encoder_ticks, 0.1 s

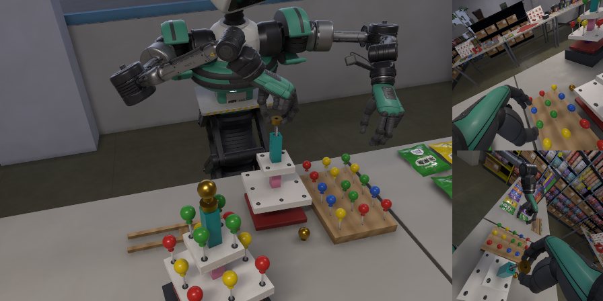R joints 98 30 -65 87 101 -80 -20, 518 -8 319, 0 0 -100, 22 98 0, 21, tips 15 26 124, 24 62 126, 6 62 125, -10 42 56, -22 41 51. L joints 83 77 -66 116 78 -62 45, 521 255 223, -1 -26 -96, -100 1 0, 46, tips 15 -16 124, 23 -77 126, 7 -78 125, -10 -40 66, -21 -39 59. Torso joints 228. Base. Camera 1254 -273 754, -82 15 -56, 21 98 -6
3164,2390,1308,3033,3197,1140,1825,21,15,26,124,24,62,126,6,62,125,-10,42,56,-22,41,51,2996,2919,1292,3362,2932,1339,2561,46,15,-16,124,23,-77,126,7,-78,125,-10,-40,66,-21,-39,59,228,0,0,2048

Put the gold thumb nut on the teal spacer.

3151,2404,1304,3069,3192,1154,1842,6,17,44,119,23,53,122,6,54,122,-10,42,56,-21,41,51,2997,2919,1293,3362,2932,1338,2561,46,15,-16,124,23,-77,126,7,-78,125,-10,-40,66,-21,-39,59,228,0,0,2048
